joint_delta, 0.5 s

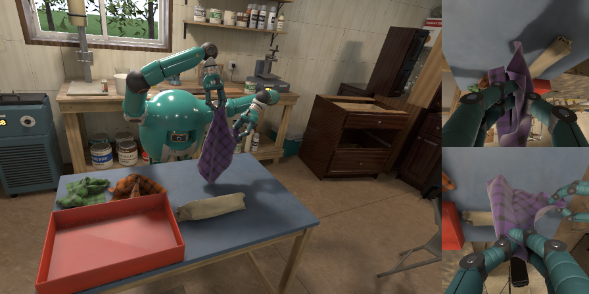R joints 159 39 -67 81 109 -103 -16, 447 61 355, 31 12 -94, -16 98 7, 0, tips 0 -3 145, 12 0 145, -12 5 148. L joints 115 108 -58 126 -48 57 63, 441 177 220, 27 -66 -70, 95 32 7, 0, tips 0 9 146, 12 -4 147, -12 -4 147. Torso joints 324. Base. Camera 1330 -352 689, -79 40 -46, 40 91 11

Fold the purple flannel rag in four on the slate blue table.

R486471520482512472334500t500522487i500487492m500481490 L527500529460511636477500t500476486i500518491m500519490 B500500500
